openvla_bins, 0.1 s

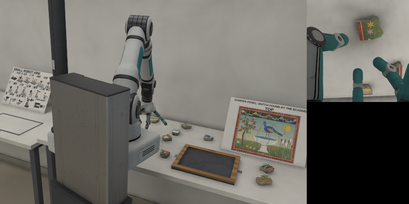R -48 126 1607, -8 90 42, -26 -43 87, 54, tips 0 -36 146, 112 -36 130, 20 28 146, -21 28 146, -112 -36 130. Base. Camera 746, 5 -94 -33

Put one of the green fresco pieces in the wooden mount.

123 130 128 125 134 130 93 128 128 128 128 128 128 128 128 128 128 128 128 128 128 128 128 128 128
